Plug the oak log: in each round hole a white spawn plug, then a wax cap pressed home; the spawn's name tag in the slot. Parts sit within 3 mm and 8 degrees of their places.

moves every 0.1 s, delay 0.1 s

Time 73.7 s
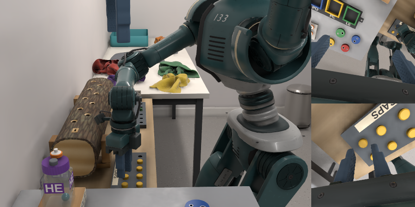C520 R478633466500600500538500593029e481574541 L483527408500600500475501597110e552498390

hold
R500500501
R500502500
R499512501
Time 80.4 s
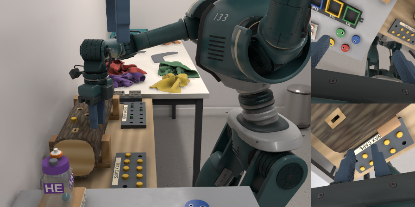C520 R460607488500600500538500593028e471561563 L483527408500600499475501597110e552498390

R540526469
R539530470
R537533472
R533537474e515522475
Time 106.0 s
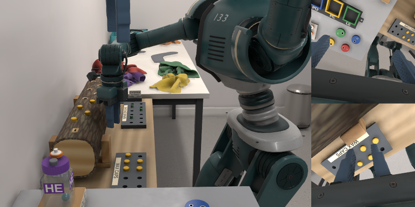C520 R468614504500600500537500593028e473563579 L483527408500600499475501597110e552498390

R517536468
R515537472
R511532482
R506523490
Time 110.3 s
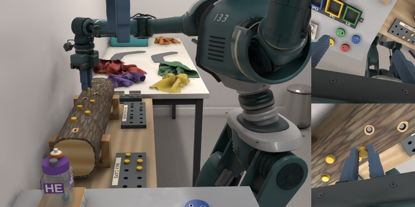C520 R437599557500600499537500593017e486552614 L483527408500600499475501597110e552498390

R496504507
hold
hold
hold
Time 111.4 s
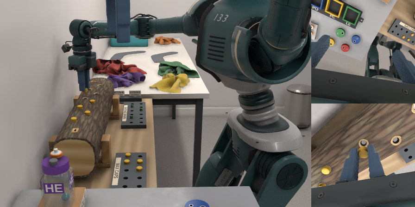C520 R435601561500600500537500593017e487552615 L483527408500600499475501597110e552498390

R500517500
R500517500
R499511500
R499506500
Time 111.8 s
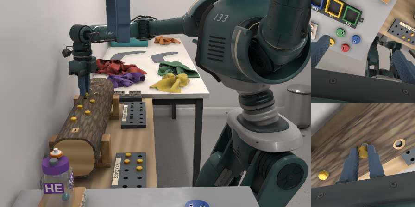C520 R435606561500600500537500593017e487554615 L483527408500600499475501597110e552498390

R500504500500500500510
R501501499500500500508
hold
R500500500
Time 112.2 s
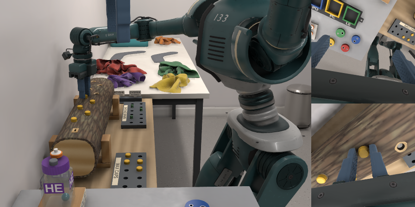C520 R435608561500600500537500593025e488554615 L483527408500600499475501597110e552498390

R500498500
R500490500
R501483500500500500475
R500487500
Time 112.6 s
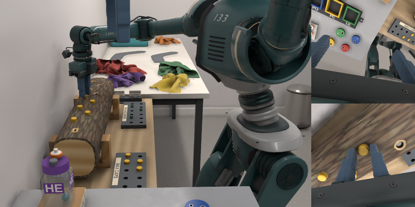C520 R435606561500600500537500593021e487554615 L483527408500600499475501597110e552498390

R500497500
R500503500
R500507500
R500510500
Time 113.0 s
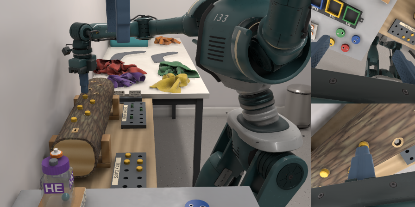C520 R435604561500600500537500593000e487553615 L483527408500600499475501597110e552498390

R500513500
R500513500
R500516500
R500517500
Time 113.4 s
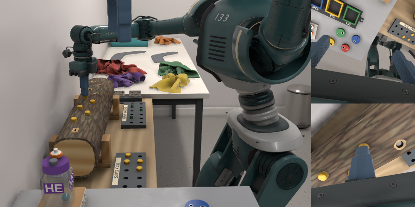C520 R435606561499600500538500593000e488554615 L484527408500600499475500597110e552498390

R500516500
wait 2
R500499500
R502484497500500499528
R513479481
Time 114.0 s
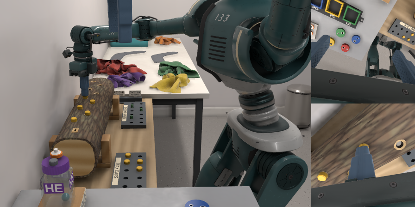C520 R435606561500600500537500593000e487554615 L484527408500600500475501597110e552498390

R527485464
R533495455
R532501453
R532506454
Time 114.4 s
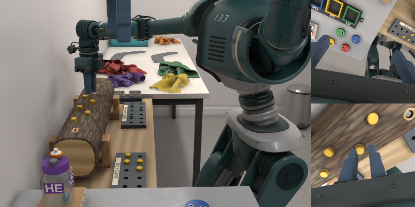C520 R444600549500600500537500593024e485553611 L483527408500600499475501597110e552498390

R533509455
R532513455
R531516456
R531518456
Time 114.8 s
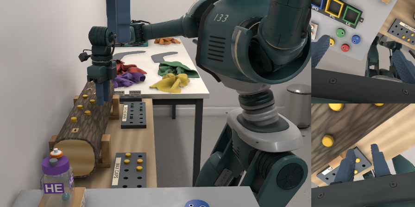C520 R458604530500600501538500593028e479557601 L483527408500600499475501597110e552498390

R531519457
R530522458
R529525459
R529528460
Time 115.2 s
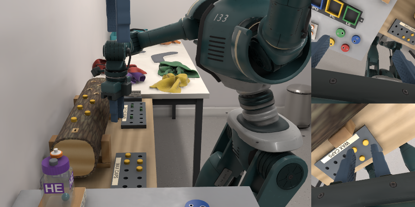C520 R471612511500600501538500593028e475564586 L483527408500600499475501597110e552498390

R527530461
R526534464
R523536468499500500500
R516531477
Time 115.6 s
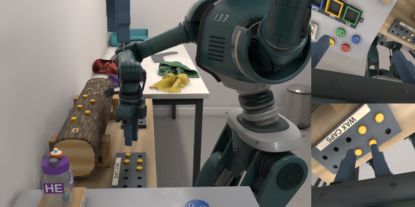C520 R483625495500600501538499593028e475572570 L483527408500600499475501597110e552498390

R509523487
R504512495
hold
hold
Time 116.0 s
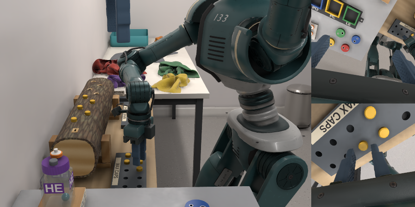C520 R487635489500600500538500593028e478577563 L483527408500600499475501597110e552498390

hold
hold
R499500501
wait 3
R500509500
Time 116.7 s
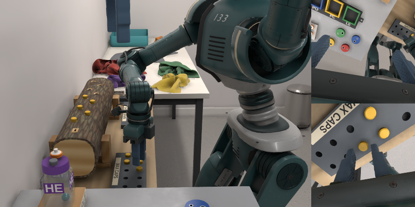C520 R487635489500600500538500593028e478577563 L483527408500600499475501597110e552498390

R500517500
R500516500
R500509500500500500483
R500505500
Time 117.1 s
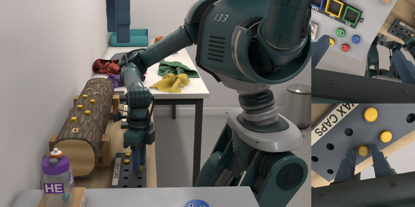C520 R487640489500600500538500593028e479579563 L483527408500600499475501597110e552498390

R500503500
R500502500500500500491
R500502500500500500491
R500501500500500500492
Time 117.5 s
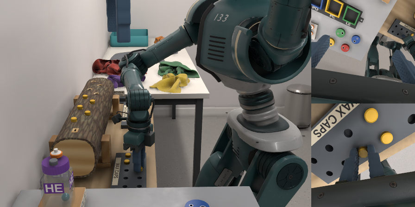C520 R487641489500600500537500593017e479579563 L483527408500600499475501597110e552498390

R500492500
R499480502
R494467511
R488461523
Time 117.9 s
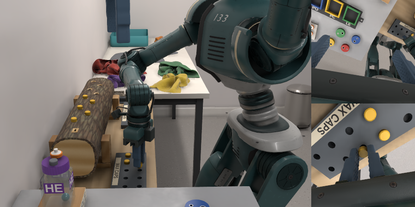C520 R487635489500600500537500593017e478578564 L483527408500600499475501597110e552498390

R484462533
R481466538
R480470540
R479472542
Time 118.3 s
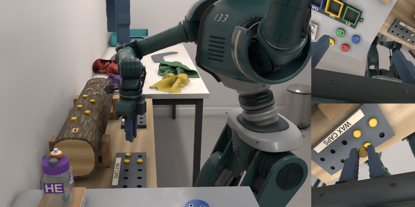C520 R480620503500600499537501593017e475569576 L483527408500600500475501597110e552498390

R478475543
R478478544
R477481545
R477482545
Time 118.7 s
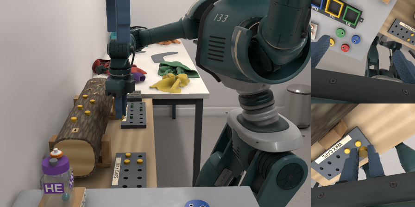C520 R471610522500600500537501593017e477561594 L483527408500600500475501597110e552498390

R477484546
R476486547
R475488547
R475490548
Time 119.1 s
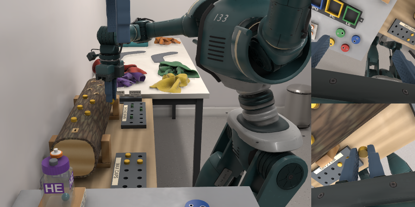C520 R460603541500600499537501593017e484555610 L483527408500600500475501597110e552498390

R476493548
R476495548
R476498548
R476501546
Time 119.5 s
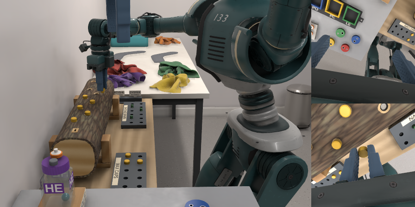C520 R450600561500600499537500593017e493551621 L483527408500600500475501597110e552498390

R481503537
R488504524
R494502512
hold
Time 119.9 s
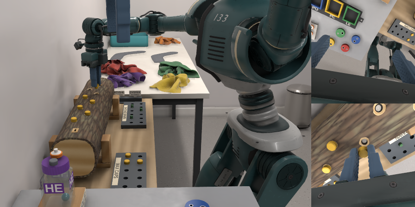C520 R443601575500600499538500593017e498550626 L483527408500600499475501597110e552498390

R500500500
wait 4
R500501499
hold
hold
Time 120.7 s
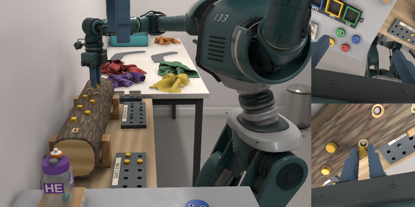C520 R443602575500600500538500593017e498550626 L483527408500600499475501597110e552498390

hold
R500508500
R500516500
R500517500
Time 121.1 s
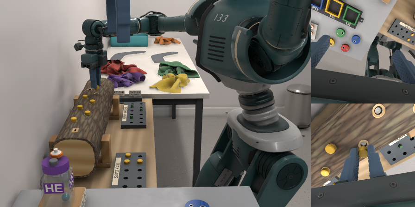C520 R443604575500600500538500593017e498550626 L483527408500600499475501597110e552498390

R500511500
R500506500
R500503499500500500510
R500503500500500500508
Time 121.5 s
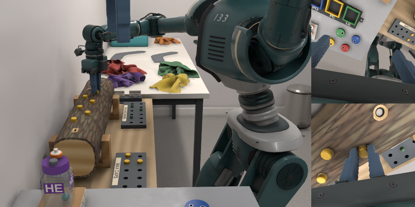C520 R443608575500600500538500593017e498552626 L483527408500600499475501597110e552498390

R500502500
hold
R501497500
R501489500
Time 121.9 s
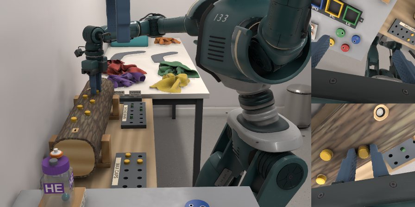C520 R443608575500600500538500593025e498552626 L483527408500600499475501597110e552498390

R500483499500500500475
R500487499
R500497500
R500504500
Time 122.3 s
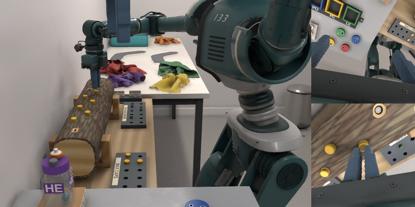C520 R443603575500600500538500593003e498551626 L483527408500600499475501597110e552498390

R500507500
R500510500
R500512500
R500513500
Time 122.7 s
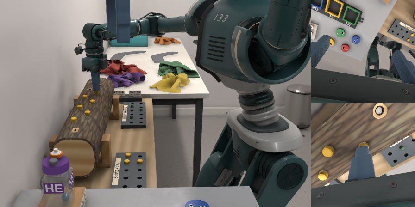C520 R443606575500600500538500593000e498552626 L483527408500600499475501597110e552498390

R500517500
R500518500
hold
hold
R500499500
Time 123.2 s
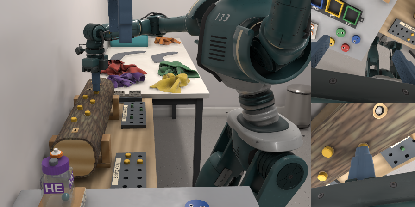C520 R443606575499600500538501593000e499552626 L484527408500600500475500597110e552498390

R501484497500500499528
R508482480
R518490461e488499490
R522501451e482502483
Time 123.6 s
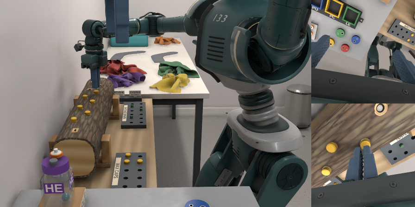C520 R444602572500600500538500593008e497551625 L483527408500600499475501597110e552498390

R521505451
R521507452
R522508452
R522510451
